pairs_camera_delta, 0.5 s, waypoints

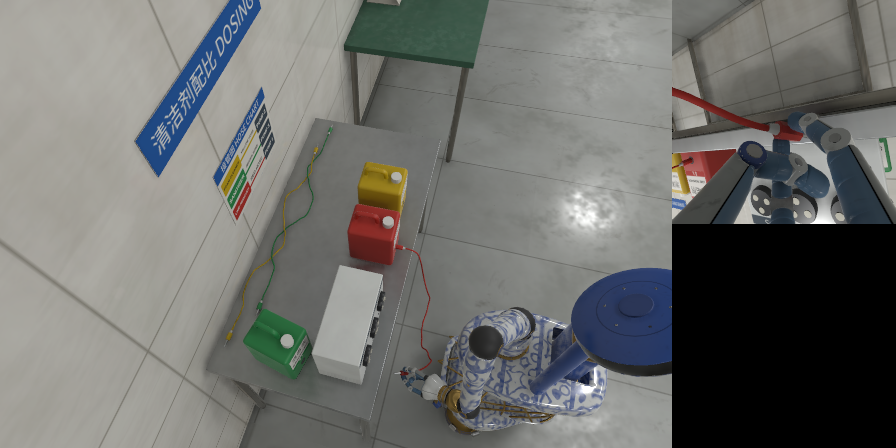R 260 546 1757, -70 -23 67, -70 5 -71, 23, tips 0 29 102, 15 4 151, -13 4 150. Base. Camera 2559, -8 -52 -85

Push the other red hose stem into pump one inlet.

position x=-8 y=-34 z=-63 rotation rx=-3.0 ry=+1.1 rz=+0.8 grip=-15 thumb thumb_x=+0 thumb_y=+0 thumb_z=-1 index index_x=-16 index_y=-3 index_z=-6 middle middle_x=+16 middle_y=-2 middle_z=-6 | base forward=+0 left=+0 turn_left=+0.0
